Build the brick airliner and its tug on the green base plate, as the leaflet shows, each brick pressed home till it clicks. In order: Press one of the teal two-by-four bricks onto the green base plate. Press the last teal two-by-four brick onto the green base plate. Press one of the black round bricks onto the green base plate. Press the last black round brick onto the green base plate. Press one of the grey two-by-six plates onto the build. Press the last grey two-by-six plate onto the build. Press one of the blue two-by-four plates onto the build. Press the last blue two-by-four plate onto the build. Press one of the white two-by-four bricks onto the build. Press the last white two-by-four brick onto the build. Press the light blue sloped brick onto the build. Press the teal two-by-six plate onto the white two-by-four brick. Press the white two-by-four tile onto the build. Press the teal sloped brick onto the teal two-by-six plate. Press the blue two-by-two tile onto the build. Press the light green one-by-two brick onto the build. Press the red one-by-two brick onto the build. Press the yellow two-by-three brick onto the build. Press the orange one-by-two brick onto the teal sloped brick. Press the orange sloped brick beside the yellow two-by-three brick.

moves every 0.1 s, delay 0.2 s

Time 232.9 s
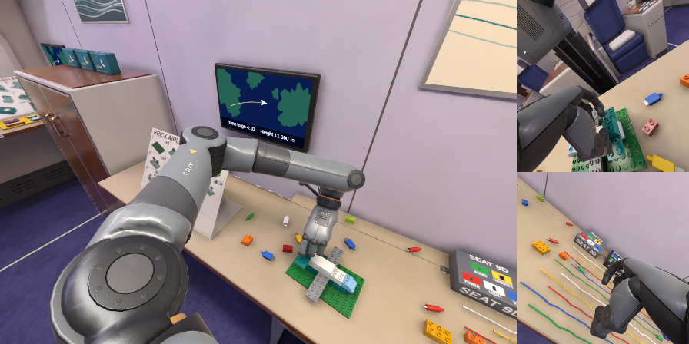C535 R639616247500600500554500584025t517518607i527575609m506544575r487540566e585599152 L535634347500600500544500590011t517473608i526435609m506456575r487460567e470556350 E545535

R526517455499499500500 L516481491500473500500
R521514464499499500500 L516485492499472500500
R514509476 L516487492499472500500
R508505487 L516488492500472500500
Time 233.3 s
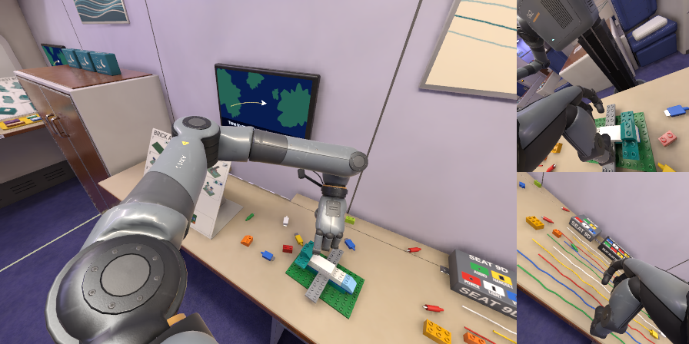C535 R651624226500600501552499585025t517518607i527575609m506544575r487540566e576599146 L541624345499600500514500599025t517482608i526425609m506456575r487460567e467551351 E545535

R503502495 L517489491500472499500
L517488491500472499500e489488498
L518488491500474499500
L516489491499479499500
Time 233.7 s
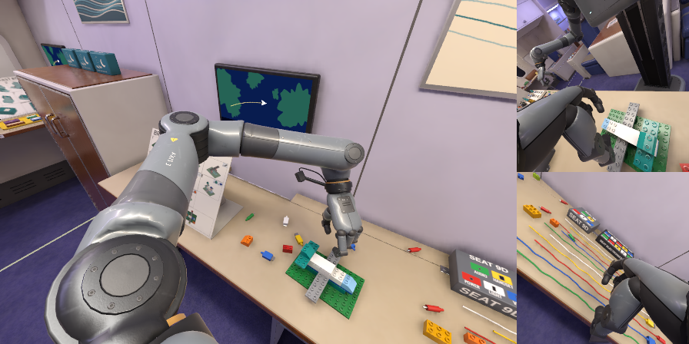C535 R655627219500600500552500586025t517518607i527575609m506544575r487540566e575598145 L549619341499600500472500596025t517483608i527425609m506456575r487460567e462548350 E545535

L512492493499486500500
L508495496500493500500
hold
hold
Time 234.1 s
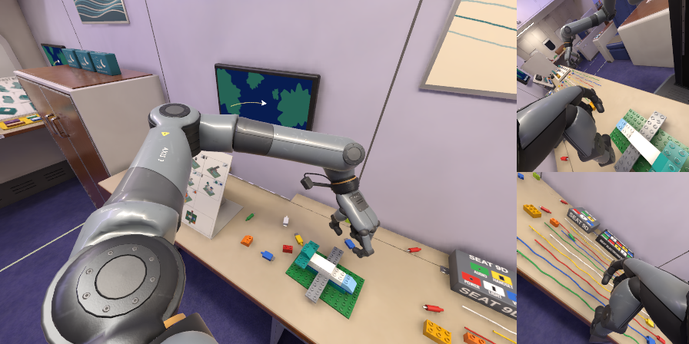C535 R655627219500600500552500586025t517518607i527575609m506544575r487540566e575598145 L556614337500600499444500583025t517483608i527425609m506456575r487460567e460544349 E545535

hold
B498500503
B492500514
L499499500500499500500 B483500531
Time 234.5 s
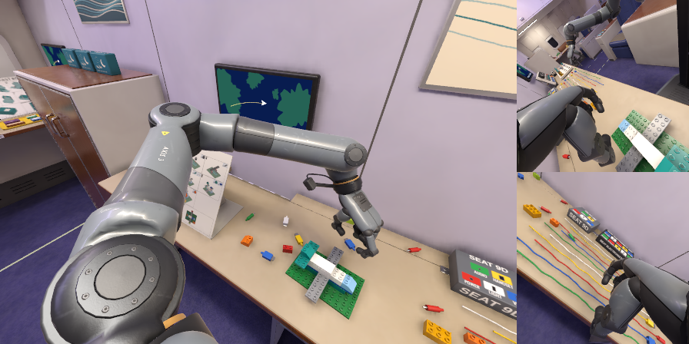C535 R655627219500600500552500586025t517518607i527575609m506544575r487540566e575598145 L556614337500600499442500582025t517483608i527425609m506456575r487460567e460544349 E545535

R498498500 B474499548
L495498499 B467498560
R498498501500499499500 L496499500 B463498567
B461497570
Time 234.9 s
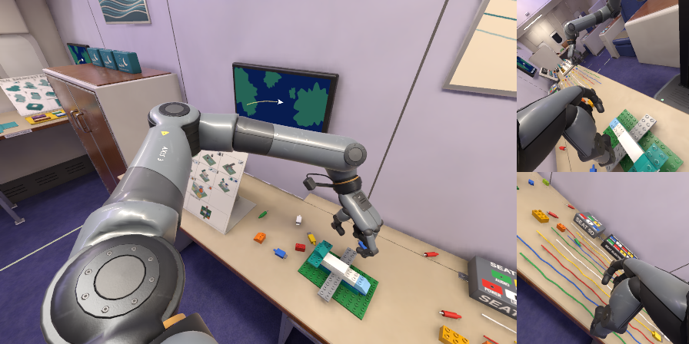C535 R654627219500600500552500586025t517518607i527575609m506544575r487540566e574598144 L556614337499600499441500581025t517483608i527425609m506456575r487460567e459544349 E545535

B461497570
B463497565
B467498555
R500500499 B474499544
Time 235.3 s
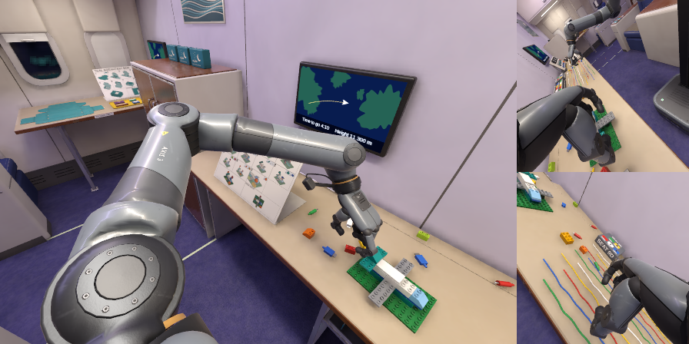C535 R655627220501600500551500586025t517518607i527575609m506544575r487540566e576598145 L556614337500600499441500581025t517483608i527425609m506456575r487460567e459544349 E545535

B482499531
L503501500 B491499516
R502502499 L504501500 B499500507
L503501500 B505500508
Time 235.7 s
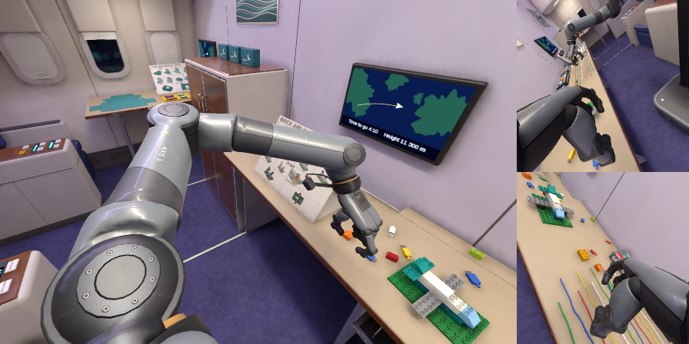C535 R655626220501600500551500586025t517518607i527575609m506544575r487540566e576598145 L556613337500600499441501581025t517483608i527425609m506456575r487460567e460544350 E545535

B509500519
R500500502 L499501501 B514500532
L498501502 B518500543
R500500503 B522501551
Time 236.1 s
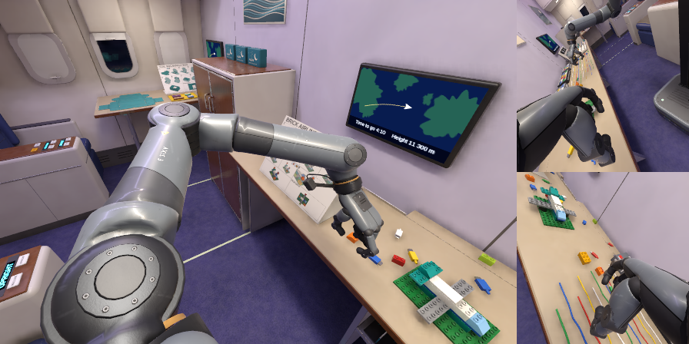C535 R655627219501600500551500586025t517518607i527575609m506544575r487540566e575598145 L556613337500600500441500581025t517483608i527425609m506456575r487460567e460544350 E545535

B526501558
L500500501 B530501564
R500500501 B532502570
L499500501 B534502576
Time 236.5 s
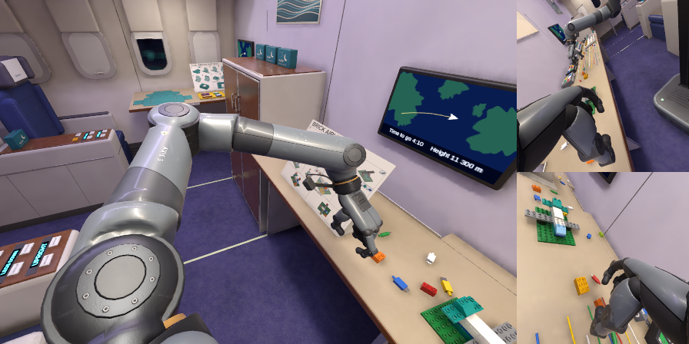C535 R655627220501600500551499586025t517518607i527575609m506544575r487540566e575599145 L556614337500600500441500581025t517483608i527425609m506456575r487460567e460544349 E545535

R499499502 B536503580
B538503581
B538503583
B538503582
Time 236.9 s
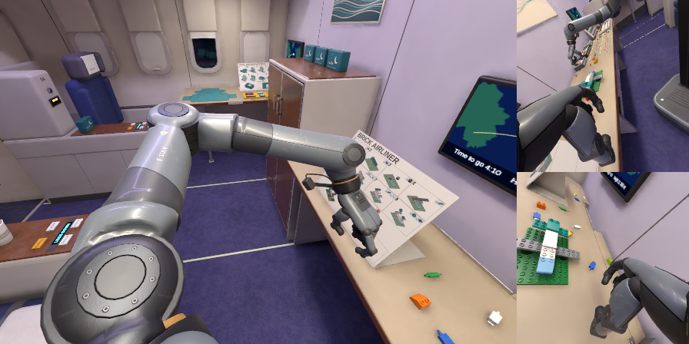C535 R655627220500600500551500586025t517518607i527575609m506544575r487540566e575598145 L556614337500600499441500581025t517483608i527425609m506456575r487460567e459544349 E545535

B538503581
B537503578
B534503574
B532503569
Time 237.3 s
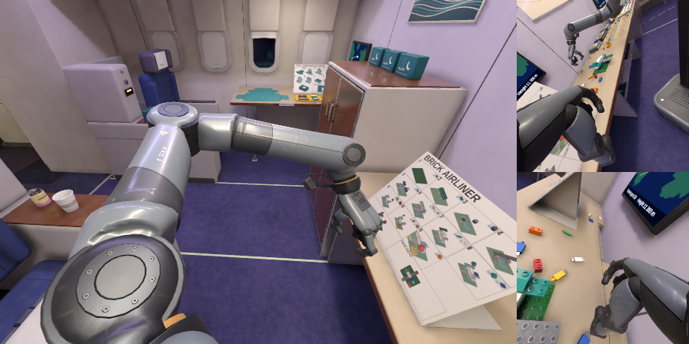C535 R655627220500600500551500586025t517518607i527575609m506544575r487540566e575598145 L556614337500600499441500581025t517483608i527425609m506456575r487460567e459544349 E545535

B530503562
B527502554
B523502546
R500500498 L500499499 B519502538
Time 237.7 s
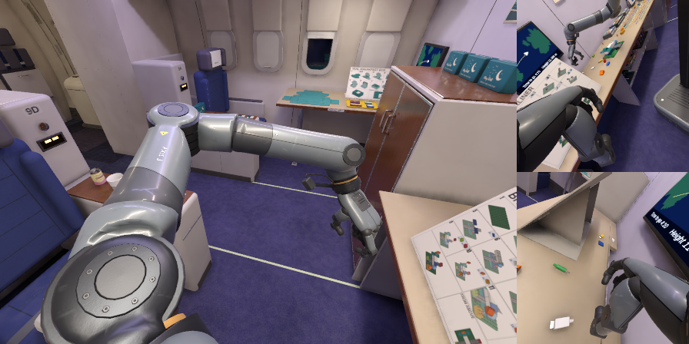C535 R655627220500600500551500586025t517518607i527575609m506544575r487540566e575598145 L556614337500600499441501581025t517483608i527425609m506456575r487460567e459544349 E545535

B515501530
R499499498 L500499499 B510501520
B505501511
R499500498 L501499498
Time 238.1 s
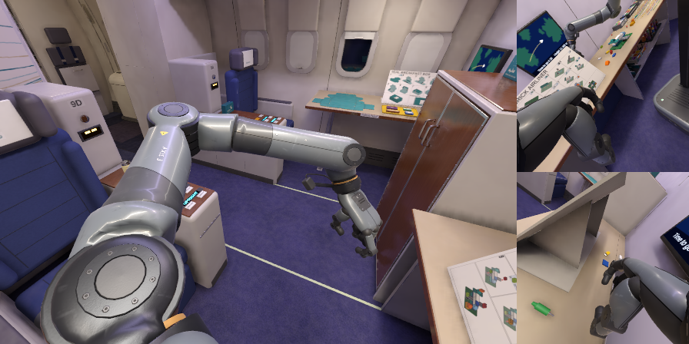C535 R655627220500600500551500586025t517518607i527575609m506544575r487540566e575598144 L556614337500600499441501581025t517483608i527425609m506456575r487460567e459544349 E545535

L500499498
R500499499
hold
hold
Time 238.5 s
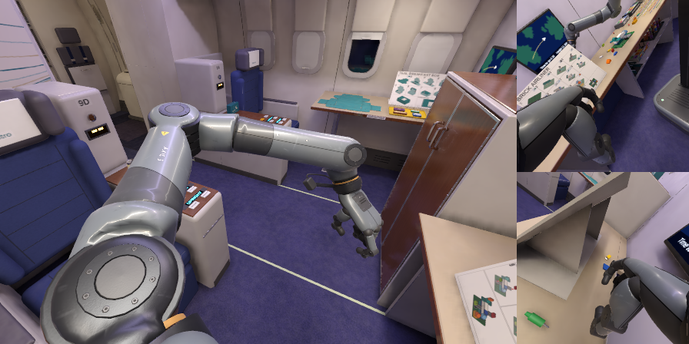C535 R655627219500600500551500586025t517518607i527575609m506544575r487540566e575598145 L556613337500600499441500581025t517483608i527425609m506456575r487460567e460544349 E545535

hold
hold
hold
B500500500 E495500
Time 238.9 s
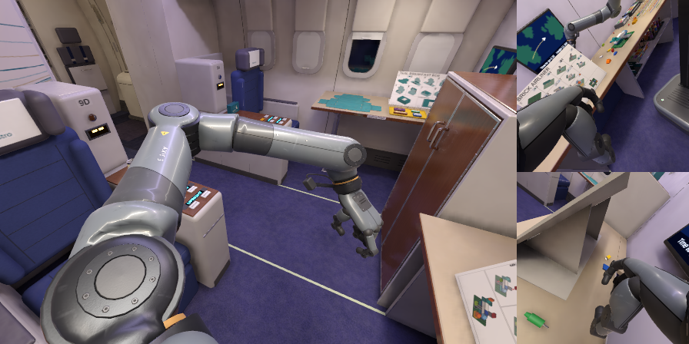C535 R655627219501600500551500586025t517518607i527575609m506544575r487540566e575598144 L556614337500600499441500581025t517483608i527425609m506456575r487460567e460544349 E545535

E478501
E450502
E418503
E389504
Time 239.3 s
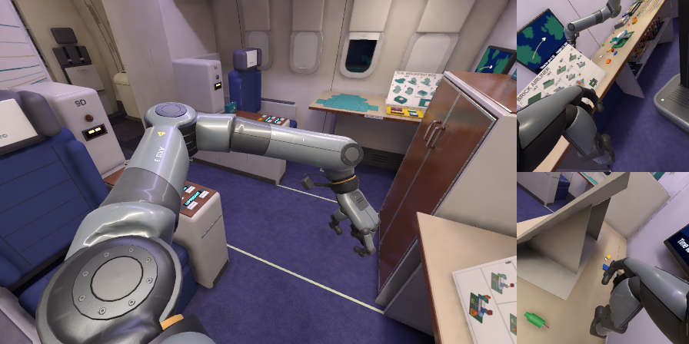C535 R655627223501600500549500587025t517518607i527575609m506544575r487540566e577598147 L554614338500600499439500579025t517483608i527425609m506456575r487460567e457544348 E543535

E365505
E350505
E344506
E347505
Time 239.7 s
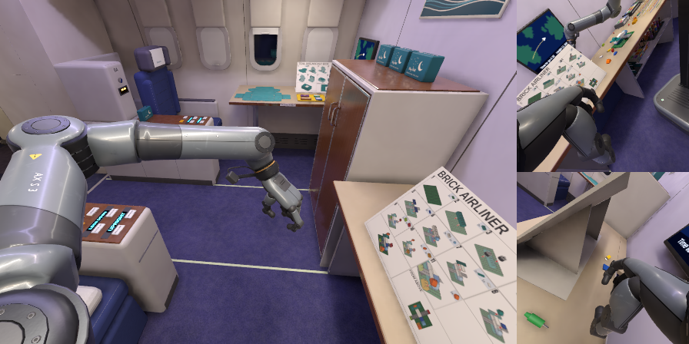C536 R645627288500600500509500600025t517518607i527575609m506544575r487540566e606598186 L505613351500600499412500548025t517483608i527425609m506456575r487460567e413544320 E519536

E359505
E380504
E408504
E442502
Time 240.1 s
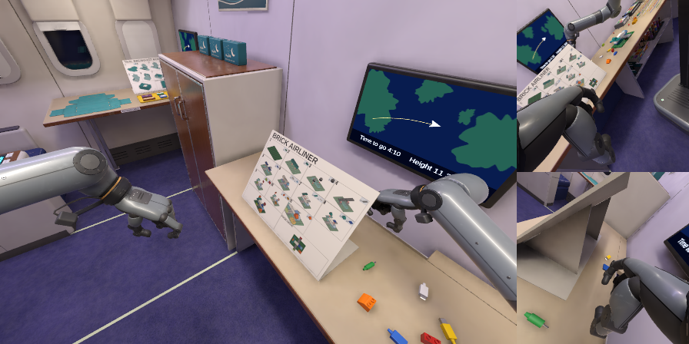C537 R580626366500600500445500584025t517518607i527575609m506544575r487540566e612598261 L431613330500600500401500483025t517483608i527425609m506456575r487460567e377543248 E481537

hold
hold
hold
hold
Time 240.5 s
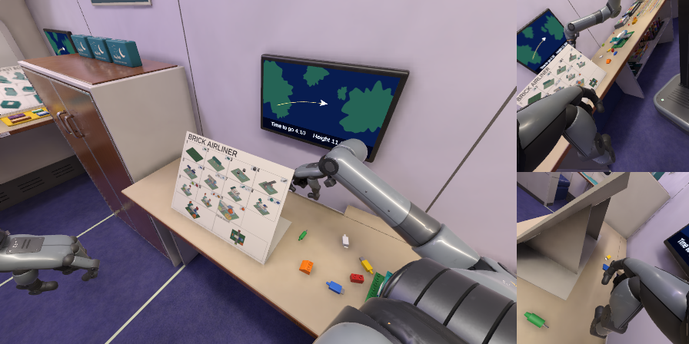C538 R534626385500600501422500562025t517518607i527575609m506544575r487540566e597597295 L404613303501600500412500453025t517483608i527425609m506456575r487460567e379543209 E463538

hold
hold
R500489500
R499477501
R493463506
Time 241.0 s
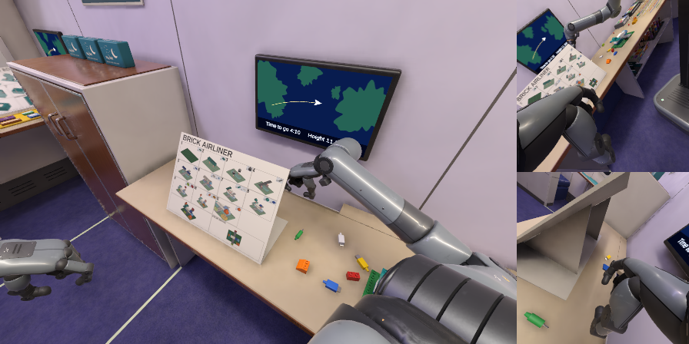C538 R532626385500600500421500561025t517518607i527575609m506544575r487540566e596597297 L403613302501600500412500452025t517483608i527425609m506456575r487460567e379543207 E462538

R485455513500500501500
R473462525
R462477534500500501500
R457489540501500501500
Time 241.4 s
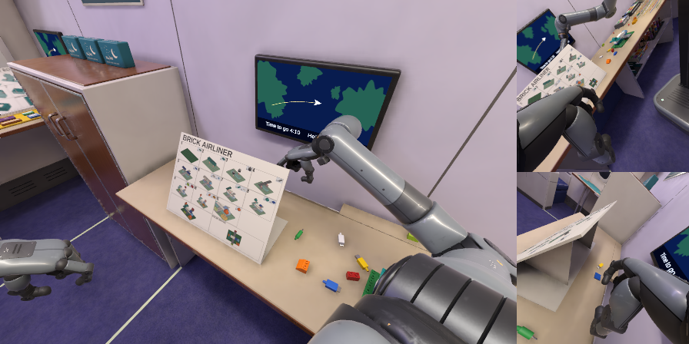C538 R527609389499600501421499561025t517518607i527575609m506544575r487540566e595593304 L403613302501600500412500452025t517483608i527425609m506456575r487460567e379543207 E462538

R456498541501500502500
R456508540
R458519538502501502500
R466535531
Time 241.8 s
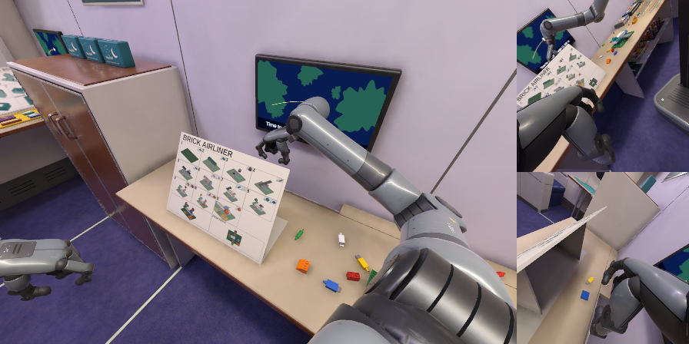C538 R509605406498600500421498561025t517518607i527575609m506544575r487540566e584586323 L403613302501600500412500452025t517483608i527425609m506456575r487460567e379543207 E462538

R475548522
R486555511501499501500
R495555503
R500544499501500501500
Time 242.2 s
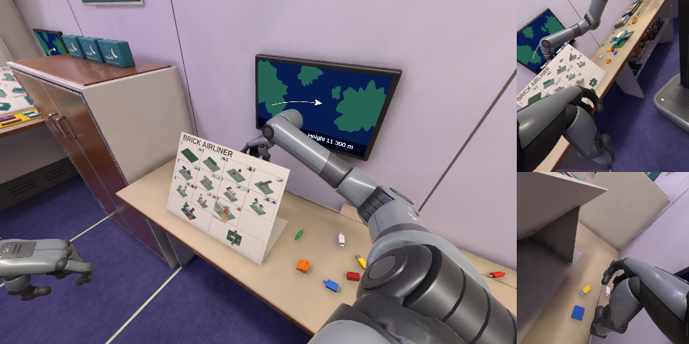C538 R495621418496600501421497561025t517518607i527575609m506544575r487540566e568589332 L403613302501600500412500452025t517483608i527425609m506456575r487460567e379543207 E462538

R500527499
R500513500
hold
hold
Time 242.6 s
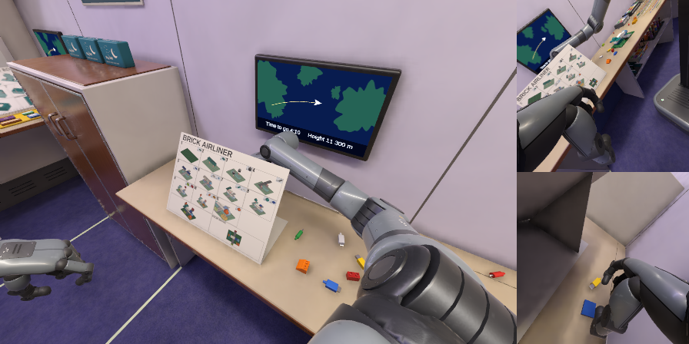C538 R495637418495600502421495561025t517518607i527575609m506544575r487540566e565595329 L403613302501600500412500452025t517483608i527425609m506456575r487460567e379543207 E462538

R500500499
R501503500
R503519505
R506536509500501500500
R505536507
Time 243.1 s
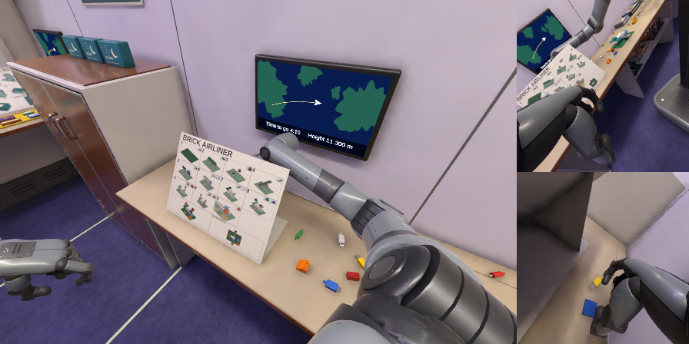C538 R495638418495600502421495561025t517518607i527575609m506544575r487540566e565596329 L403613302501600500412500452025t517483608i527425609m506456575r487460567e379543207 E462538

R502526503
R500515500
R500510499t500502500i500497500
R500506500t500505500i500495500
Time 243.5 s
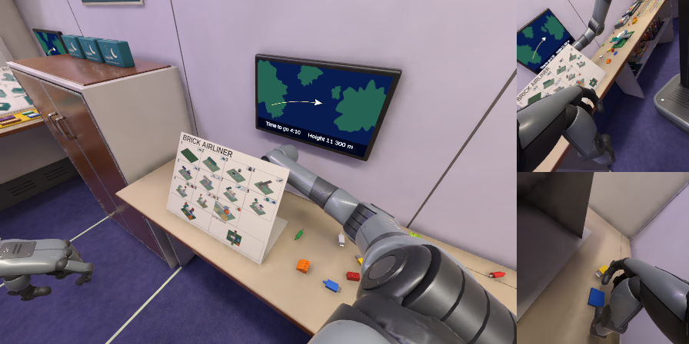C538 R496652421495600502421495562025t517518607i527575609m506544575r487540566e561599328 L403613302501600500412500452025t517483608i527425609m506456575r487460567e379543207 E462538

R500504500
Ri500495500
Ri500495500
Rt500502500i500495500
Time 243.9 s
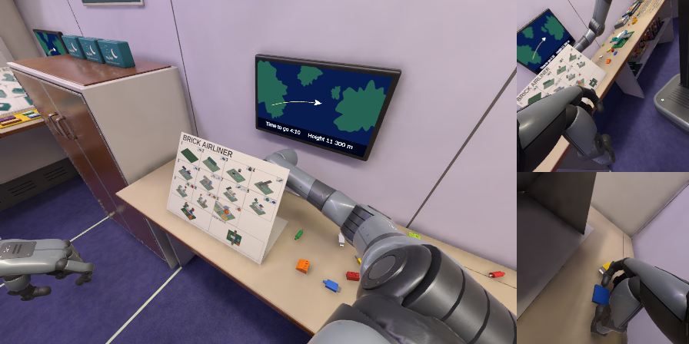C538 R496654421495600502422495562020t517521607i526571609m506544575r487540566e560600328 L403613302501600500412500452025t517483608i527425609m506456575r487460567e379543207 E462538

Rt500503500i500495500
Rt500501501i500499500
Rt500501500i500498499m500500499
Rt501503499i500496498m500500497r500500497
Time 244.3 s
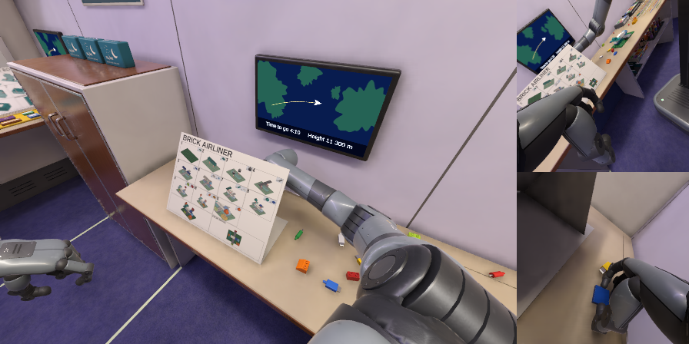C538 R496654421495600502422495562015t517523607i526566609m506544575r487540566e560600328 L403613302501600500412500452025t517483608i527425609m506456575r487460567e379543207 E462538

Rt501502499i500497498
Rt500503500i499496499m500500497r500500497 L500499500
Rt500503499i500495498m500500497r500500497 L500492500
R500501500t500504499i499494498m500500497r500500497 L500483500
R500500500t500504499m500500497 L500469501
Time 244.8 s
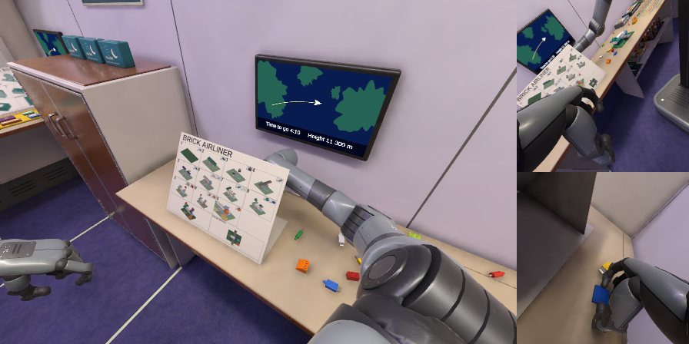C538 R496654421495600502421495562015t517524607i526566609m506544572r487540563e560600328 L403612302501600500412500452025t517483608i527425609m506456575r487460567e379543207 E462538

R500499500t500505498i499493497m500500497r500500497 L500457500
R500499500 L500454500e503485496
R500498500m500500497r500501497 L501458499e504483498
R500497500 L500469500e503489499
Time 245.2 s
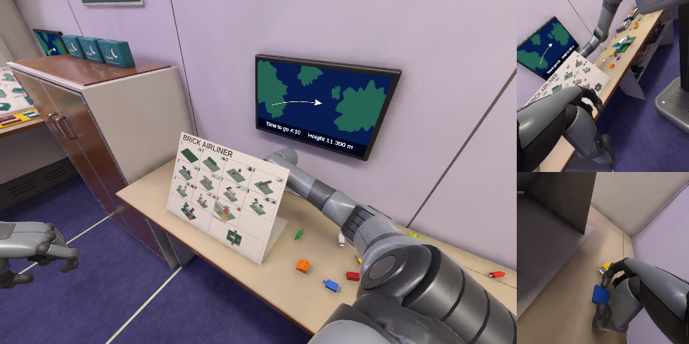C538 R496654421495600502421495562014t517524608i526566609m506544568r487540560e561600328 L403597302500600500412500452025t517483608i527425609m506456575r487460567e380539205 E462538

R500495500 L500481500
R500489499t501504498m500501498r500501499 L500491500
R503481497
R513472488
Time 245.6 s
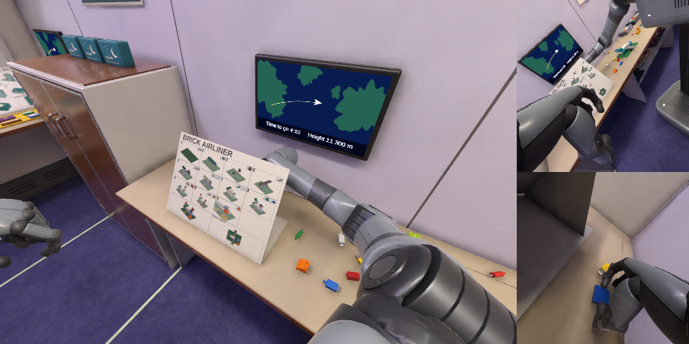C538 R496652421495600502421495562014t517525608i526566609m506544565r487541558e561599328 L403585302501600500412500452025t517483608i527425609m506456575r487460567e381534205 E462538

R524466478
R533467471499501499500
R537472468
R539475467499501499500
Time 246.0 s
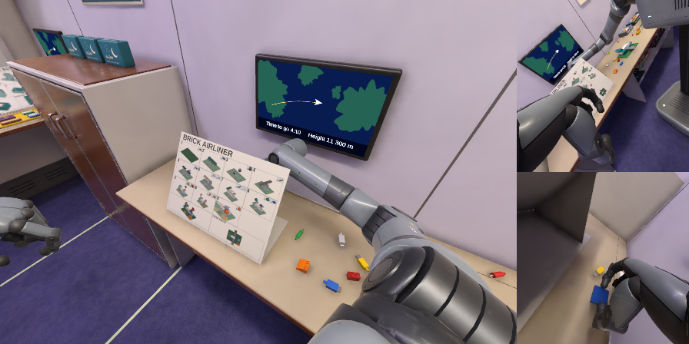C538 R504640414496600502422495562014t517525608i526566609m506545564r487542557e571597325 L403585302501600500412501452025t517483608i527425609m506456575r487460567e381534205 E462538

R540476468499501499500
R540477467498501499500
R539476465498501498500
R535475463499501498500
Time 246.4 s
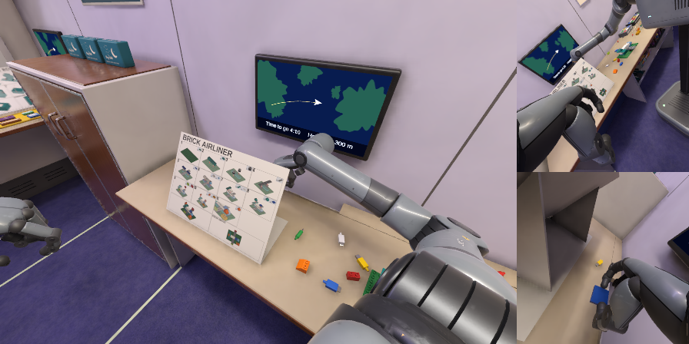C538 R521629401497600502423497564014t517525608i526566609m506545564r487542557e589592313 L403585302501600500412501452025t517483608i527425609m506456575r487460567e381534205 E462538

R531475461499501499500
R525475460498501499500
R519476462498501499500
R513482471
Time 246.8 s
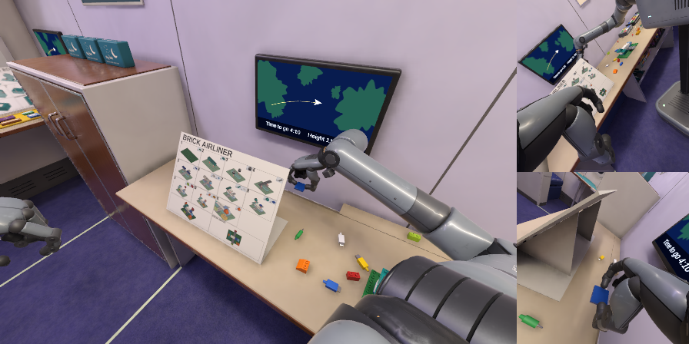C538 R536618384499600501424498565014t517525608i526566609m506545564r487542557e601588298 L403585302501600500412501452025t517483608i527425609m506456575r487460567e381534205 E462538

R508489482
R504495492
hold
hold
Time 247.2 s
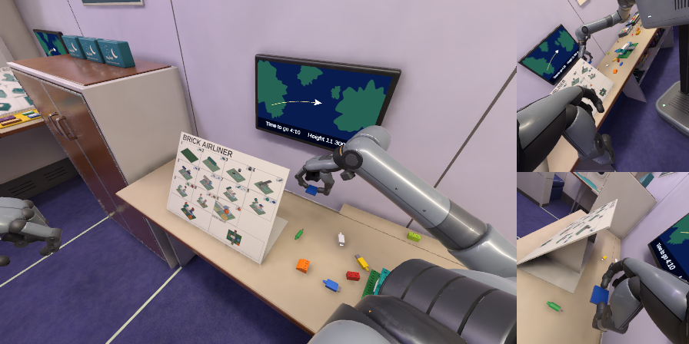C538 R541611374500600501425499566014t517525608i526566609m506545564r487542557e605589287 L403585302501600500412501452025t517483608i527425609m506456575r487460567e381534205 E462538

hold
hold
B500500496
B500500490
B500500481
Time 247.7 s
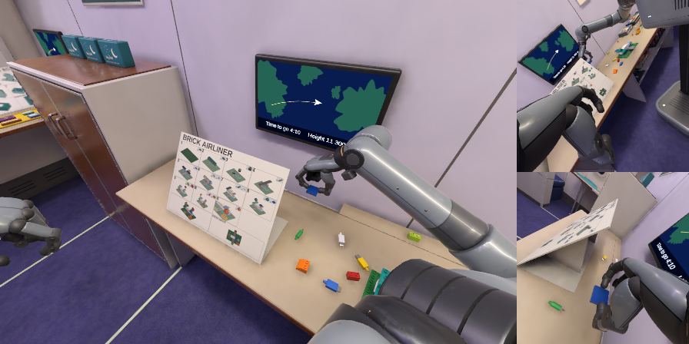C538 R541611373500600500425500566014t517525608i526566609m506545564r487542557e605589286 L403585302501600500412500452025t517483608i527425609m506456575r487460567e381534205 E462538

B500500473
R502500500 L501500501 B500500466
B500500460
B500500455
